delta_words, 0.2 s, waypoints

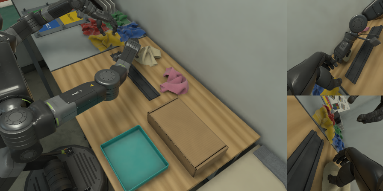R -50 810 1033, 31 87 37, -40 -23 89, 44, tips 15 17 124, 21 76 126, 4 77 126, -13 77 122, -27 79 110. L -190 683 1042, 14 99 1, -99 14 -5, 36, tips 15 -21 125, 21 -72 125, 4 -72 125, -12 -73 122, -27 -75 109. Base. Camera 841, 0 76 65, 100 0 0

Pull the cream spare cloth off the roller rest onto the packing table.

R right 0t500500500i500499500m500500500r500499500l500499500 L right 0 close 1t500500500i500501500m500500500r500500500l500500500 B500500500
